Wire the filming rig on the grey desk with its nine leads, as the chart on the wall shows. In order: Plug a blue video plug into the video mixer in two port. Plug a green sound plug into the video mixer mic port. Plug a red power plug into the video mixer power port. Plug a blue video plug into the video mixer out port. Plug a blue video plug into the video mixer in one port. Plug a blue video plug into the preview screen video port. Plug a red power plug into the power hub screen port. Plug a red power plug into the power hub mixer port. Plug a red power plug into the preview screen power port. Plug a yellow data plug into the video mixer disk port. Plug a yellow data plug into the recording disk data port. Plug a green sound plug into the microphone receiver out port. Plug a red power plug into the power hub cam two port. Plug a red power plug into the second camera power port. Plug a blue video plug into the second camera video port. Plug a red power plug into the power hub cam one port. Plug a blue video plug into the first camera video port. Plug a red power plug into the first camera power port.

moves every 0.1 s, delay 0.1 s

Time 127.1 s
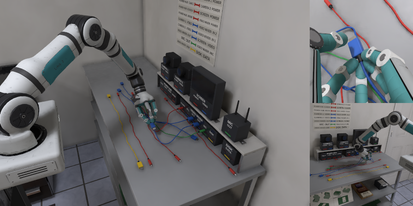C532 R496673479533574442483565574028t500456647i512497648m506508648r493510648l488497648e440554451

R499497499498493498500
R499495500496486496500
R498494501496484496500
R498495500496484496500
R499495500496484496500
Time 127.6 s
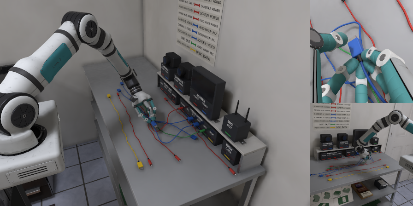C532 R496671479548569446473570566028t500456647i512497648m506508648r493510648l488497648e436552452

R500495501495484497500
R500496502495483497500
R500497501496483497500
R500497502496484498500
R501497502496484498500
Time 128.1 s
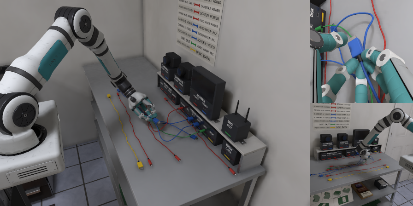C532 R497669481567562459459577549028t500456647i512497648m506508648r493510649l488497648e431548452

R502498502496483498500
R502498503496483499500
R503498503496483499500
R504499504496483499500
R505500504497484500500
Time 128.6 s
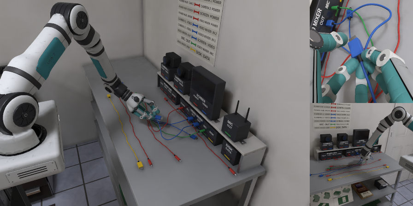C532 R499669484579557478449581527028t500456647i512497648m506508648r493510649l488497648e429545450

R505500505497484501500
R506501505496483501500
R508502506496483500500
R510503507497483500500
R511504507497483501500
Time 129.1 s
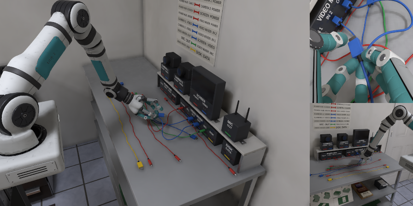C532 R503670489582557499443582504028t500456647i512497648m506508648r493510649l488497648e431543448

R513505508497483502500
R515506509497483501500
R517508510497483501500
R520509511497484501500
R524511511497485500500
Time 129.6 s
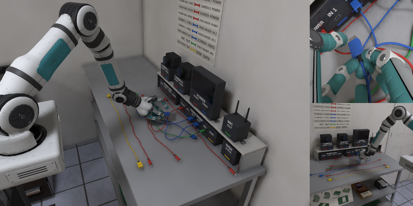C532 R511674495578560521444580479028t500456647i512497648m506508648r493510649l488497648e439544445

R529514512498487499500
R535517514501494498500
R537517514504500497500
R529510511
R518502506
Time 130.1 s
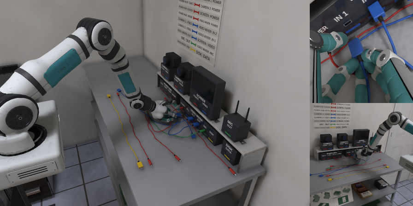C532 R528683504576557531449582472028t500456647i512497648m506508648r493510649l488497648e450556445

R508498502501501500500
hold
hold
hold
R504499501500500498500
R507499502500500497500
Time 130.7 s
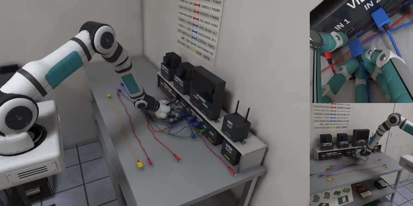C532 R531683505576557530449582473028t500456647i512497648m506508648r493510649l488497648e451559445

R506499502500500498500
R504498501
R504499500
R505499500
R505498501
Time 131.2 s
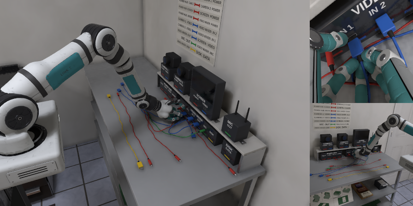C532 R535683507578555530451583473028t500456647i512497648m506509648r493510649l488497648e452561446

R505497501
R506498502
R508498502
R509497502
R510496503
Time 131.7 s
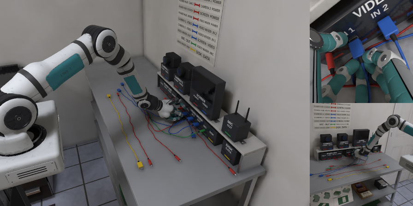C532 R536683508577556530451583473030t500456647i512500648m506510649r493511649l488499648e453563446

R511496503i487499493
R511496503i486499493
R505498501
R501499499l512500494
R498500498500500499500
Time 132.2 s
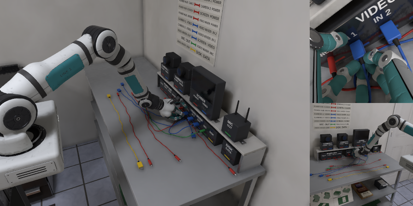C532 R537682508577556530451583473031t500456647i512501647m506512649r493512649l488501647e453563445

R496500497
R496500497
hold
Ri486503492
Rl512503493
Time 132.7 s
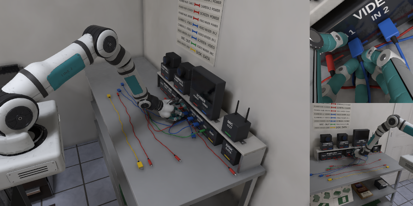C532 R537683508578555530452583473029t500456647i512498648m506509648r493510649l488497648e453563446

Rt500513500i502498496m507508498r494508498l497497497
Rt500518500i516493498m512515497r489515497l483493497
Ri519492497m512515497r488516496l481493496
Ri513495501m506508500r490514498l488496500
Ri503499501m501501501l497500501
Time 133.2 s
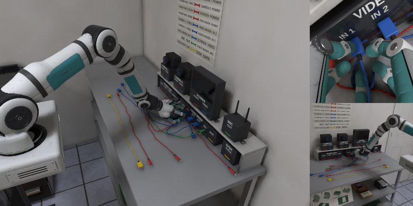C532 R536683508578555530452583473037t500473647i525491645m516522645r484521644l474491644e453562446

Ri498501502m499499502l502501502
Rr497506502
Rt500496500i502500500m503503501r495509503l498499501
R497497498t500492500i506498500m506506500r493512503l494498500
R494493496t500490500i509497500m509510500r491515503l491497500
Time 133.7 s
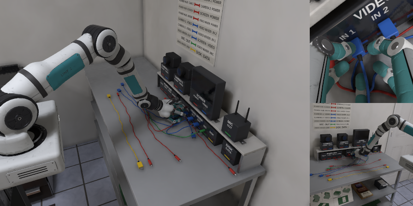C532 R536683508578555530452583473042t500472647i527491647m516523647r481525644l473491647e453562446

R488487494t500489500i511496500m510513500r489517502l489497500
R484480492500501500500t500489500i511496500m511514499r490516501l489497500
R479475487500507502500m504506500r493512500
R476476482499513505500m500501500r499503500
R476478478499516507500m498498500r504493500l498499500
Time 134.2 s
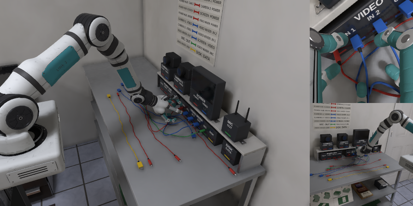C532 R528674503578557525448582477082t500456647i541486647m528538646r468546646l459487647e448552444

R479479475500517508500r506490501
R484480472501518509500r505492500
R487482471501519510500
R490484470502520510500
R493485469504521511500
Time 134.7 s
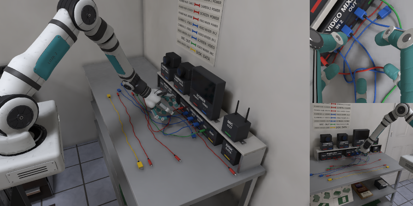C532 R519664488572569500431572497073t500456647i542486647m526536646r474536646l458486647e440538439

R497486468506522512500
R500488467507522512500
R502490468508523512500
R505491468509524513500
R507493468510524513500
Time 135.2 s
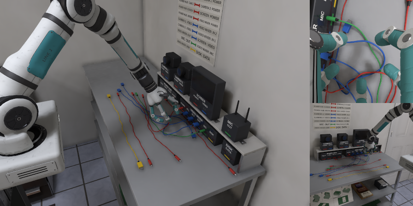C532 R518658470551584484424553536073t500456647i542486647m526536646r474536646l458486647e441530429

R509495468512523513500
R511497469514523513500
R513498471515524512500
R514501474516524512500
R514503476517523511500
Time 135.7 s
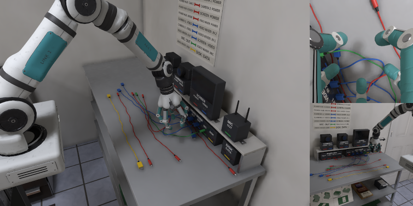C532 R524657454521597490440521577073t500456647i542486647m526536646r474536646l458486647e449527418

R515504478517522510500
R516506481518521509500
R518509485519521508500
R518511488519520507500
R519512493520519506500
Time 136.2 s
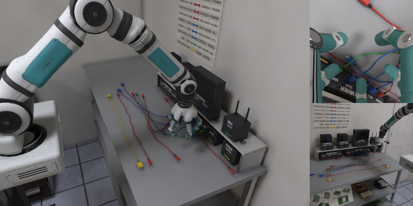C532 R534661446504598518476483596073t500456647i542486647m526536646r474536646l458486647e460531406

R520513497520518505500
R521515502519518504500
R519517506517516503500
R512516504511509501500
R503513501504503500500
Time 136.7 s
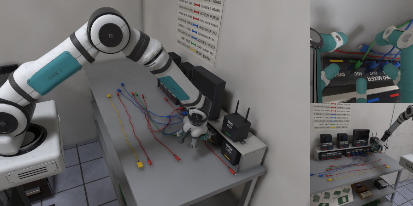C532 R545670448505587548509452587073t500456647i542486647m526536646r474536646l458486647e471541399

R499507500
hold
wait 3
Rt500501500
Rt500511502i497502502m497497502r502497502l503502502
Rt500531501i495504506m495493506r505494506l507505506
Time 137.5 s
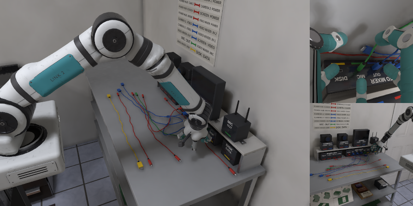C532 R545672448506587549510450586073t500456647i542486647m526536646r474536646l458486647e473544399

Rt500550494i492506508m493491508r509492508l510508508
Rt500552485i484509505m491488506r511490506l512509506
Rt500537484i488507502m492489503r510490503l512508502
Rt500518489i493504500
Rt500507495i495502500m498498500r502497500l503502500
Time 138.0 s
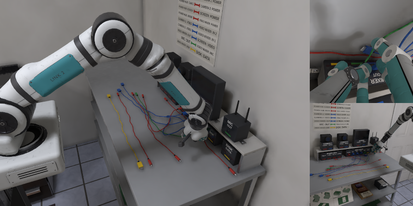C532 R545672448506587549510450586037t500516637i530494655m518525656r484527656l469496656e473544399

Rt500500499i495501497m497496496r503495496l503500497
Rt500496503i491500486m497495485r502495485l506498485
Rt500485510i494498468m499498467r499497467l508497467
Rt500482512i504495460m502502460r496501460l498494460
Ri510495470m504506471r496505471l492494471
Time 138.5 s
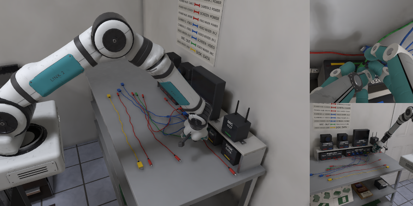C532 R545672448506587549510450586023t500520634i516497639m512515640r488516640l483497639e473544399

Rt500489506m502506484r498506484
Rt500494503r498504495l496498495
Ri502499498m501502497r499502497l498500498
R499500500501501500500
R502506505503506499500m500501499
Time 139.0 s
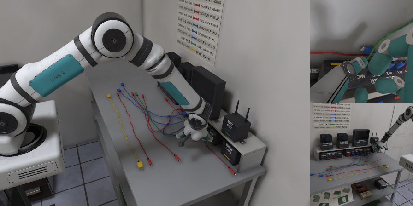C532 R545672448506587549510450586020t500501646i526492609m516521609r485521609l475492609e473544399

R505513511506512498500
R506516513507515497500
R506516512507516497500
R506516512507516498500
R506516513506514498500
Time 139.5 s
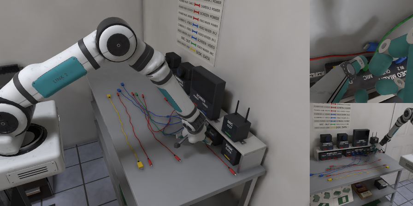C532 R548679454519581555526442577020t500500647i526491608m516522608r484521609l475492609e475548402

R506514514504509498500
R505512516
R502507518
R500503518
R498500516
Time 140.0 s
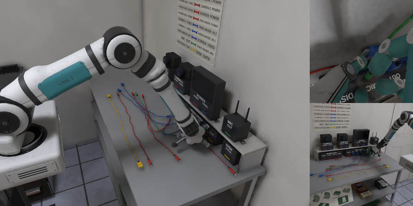C532 R551686463528577557535437569020t500500647i526491608m516522608r484521609l475492609e477555407

R497500513
R498502507t500499500
R499503502
R499502500
Rt500496502
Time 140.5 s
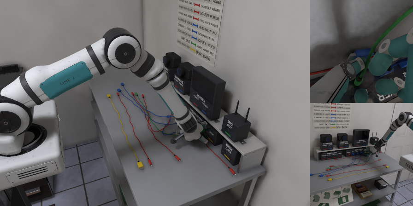C532 R550688469529577557535437569022t500503645i526491608m516522608r484521609l475492609e476557411

Rt500495503
Rt500494503
R499500498t500493504
R499500496
R500500493t500493504
R500500489t500492504
R500500485t500492505
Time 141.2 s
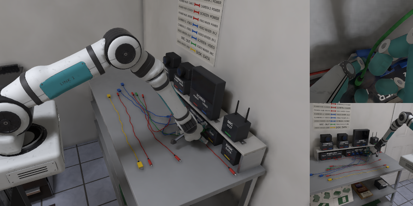C532 R550687468529577557535436569022t500503645i526491608m516522608r484521609l475492609e476557410

R501501481t500491505
R501501479
R500501477t500495502
R499499475t500503498
R498498474t500505497
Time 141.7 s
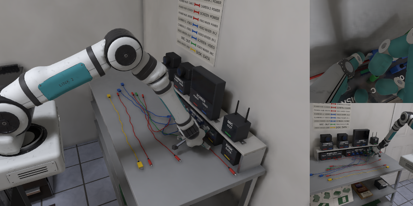C532 R551688458529577557535436569024t500494649i526491608m516522608r484521609l475492609e478556405

R498499474t500504498
R498499474
R497499474
R497499476
R497499479
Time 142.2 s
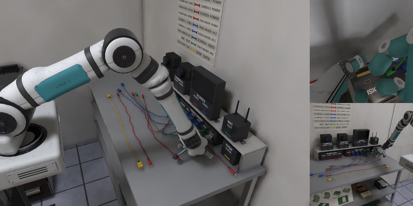C532 R551688444529577557535436569020t500500647i526491608m516522608r484521609l475492609e479554397

R498499486
R499497494
R499493497
R498486497
R496476496
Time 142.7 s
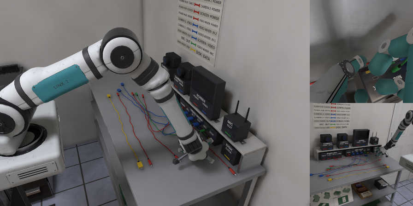C532 R551687438528577557535436569020t500500647i526491608m516522608r484521609l475492609e479552393

R494471494
R496480495
hold
hold
R499499500
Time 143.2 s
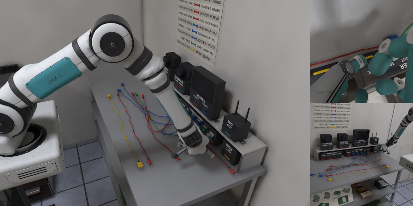C532 R549677436529577557535437569020t500500647i526491608m516522608r484521609l475492609e475544392

hold
R500500505
R503504516
R504507523
R504508524499500500500
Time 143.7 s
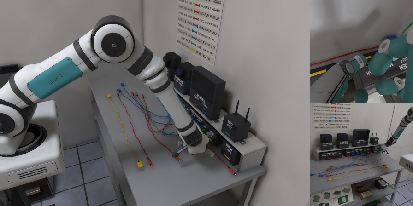C532 R550678439528577557535437569020t500500647i526491608m516522608r484521609l475492609e475545394

R503508524
R504507524
R504507524
R504506524
R502507522
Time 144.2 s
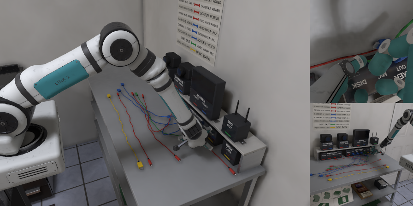C532 R552683453528578556535437570020t500500647i526491608m516522608r484521609l475492609e476551402

R499507520
R496506519
R496503518
R496501517
R496500516
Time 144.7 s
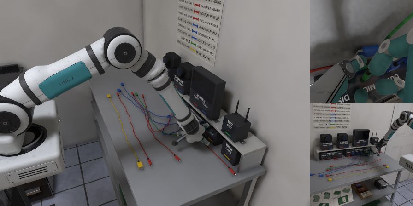C532 R551687465528578556535437570020t500500647i526491608m516522608r484521609l475492609e476556409

R496501512
R498503505
R499503500
hold
R500501499t500496503
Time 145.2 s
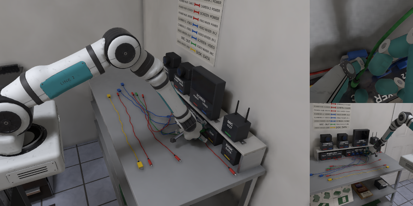C532 R550688470528578556535437569022t500503645i526491608m516522608r484521609l475492609e476557412

R500500497t500495503
R500500495t500494504
R501500493t500495503
R501500492
R501500491t500494503
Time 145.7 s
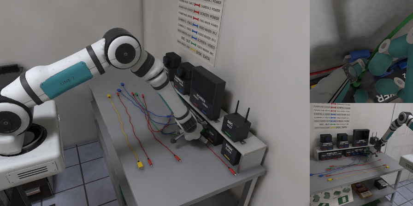C532 R550688469528578556535437569023t500504645i526491608m516522608r484521609l475492609e476557411

R500500492
Rt500493503
Rt500493503
Rt500491504
Rt500490505
